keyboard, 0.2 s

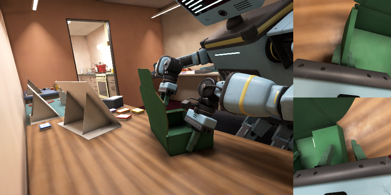R 49 222 778, -38 91 -20, -25 10 96, 50. L 113 299 532, -46 88 -12, -24 0 97, 9. Base. Camera 321, -2 21 98, 99 11 0

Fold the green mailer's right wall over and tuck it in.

R> d3 f6 s14 i4 e1 j6 z5 L> x9
